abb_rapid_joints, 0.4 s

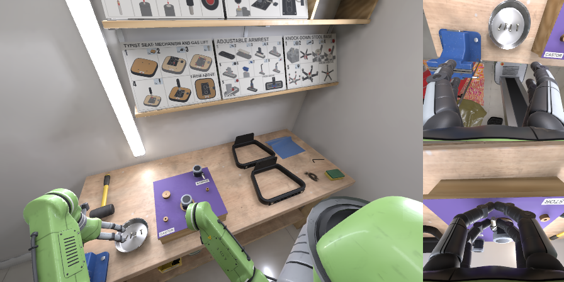R joints -23 -28 36 105 132 113 77, 438 -101 129, 40 -4 -91, 6 100 -1, 0, tips 18 -5 146, 18 8 146, -18 11 147, -18 -12 147. L joints 9 -31 90 56 114 155 -165, 445 253 227, 0 0 -100, 0 -100 0, 126, tips 18 74 147, 18 -74 147, -18 -74 147, -18 74 147. Torso joints 792. Base. Camera 110 -34 851, 71 -31 -63, -40 -92 0
T_ROB_R: MoveAbsJ [-22.5,-27.6,36.1,105.3,132.2,112.7,76.6], vmax, fine, tool0;
T_ROB_R: g_MoveTo 0.0;
T_ROB_R: Set_thumb [18.3,-4.6,145.9];
T_ROB_R: Set_index [18.4,8.2,146.2];
T_ROB_R: Set_middle [-18.4,10.9,146.8];
T_ROB_R: Set_ring [-18.4,-12.1,146.9];
T_ROB_L: MoveAbsJ [8.7,-30.8,90.4,55.8,114.0,155.0,-164.7], vmax, fine, tool0;
T_ROB_L: g_MoveTo 126.1;
T_ROB_L: Set_thumb [18.4,74.0,146.6];
T_ROB_L: Set_index [18.4,-74.1,146.5];
T_ROB_L: Set_middle [-18.4,-74.1,146.5];
T_ROB_L: Set_ring [-18.4,74.1,146.5];
Set_torso [792.2];
Set_base [0.0,0.0,0.0];

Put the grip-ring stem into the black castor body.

T_ROB_R: MoveAbsJ [-22.1,-27.1,34.0,104.7,134.4,109.2,78.7], vmax, fine, tool0;
T_ROB_R: Set_thumb [18.3,-1.9,144.6];
T_ROB_R: Set_index [18.4,4.5,144.7];
T_ROB_R: Set_middle [-18.4,4.6,144.8];
T_ROB_R: Set_ring [-18.4,-6.2,144.9];
T_ROB_L: MoveAbsJ [8.7,-30.9,90.4,55.9,114.0,155.0,-164.7], vmax, fine, tool0;
